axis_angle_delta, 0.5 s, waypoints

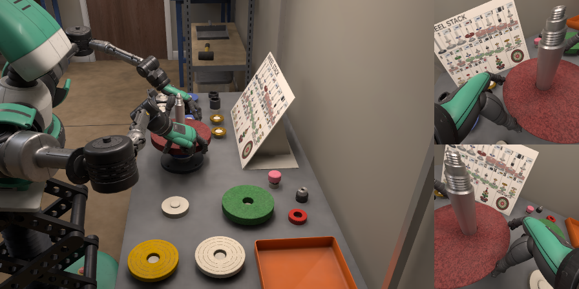R 499 -7 887, 3 33 -94, 99 -10 0, 96, tips 15 -13 123, 23 103 125, 6 106 125, -10 40 66, -21 39 60. L 517 174 887, -3 -33 -94, -100 10 0, 96, tips 15 13 123, 24 -107 124, 6 -106 125, -10 -40 66, -21 -40 59. Base. Camera 371 -1066 1574, 18 83 -53, 98 -21 0

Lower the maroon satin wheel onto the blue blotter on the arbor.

right position: 0.2 0.5 -4.7; rotation: 0.48 -0.16 -0.86 0.8; gripper: 8.7; thumb: 1.7 1.9 0.4; index: 0.2 -1.2 0.2; middle: 0.0 0.0 0.0; ring: 0.0 0.0 0.0; little: 0.0 0.0 0.0
left position: -0.1 -0.6 -4.7; rotation: -0.85 -0.15 -0.51 0.4; gripper: 8.9; thumb: 1.4 -1.2 0.2; index: 0.5 0.2 0.0; middle: 0.0 0.0 0.0; ring: 0.0 0.0 0.0; little: 0.0 0.0 0.0
base: 0.0 0.0 0.0
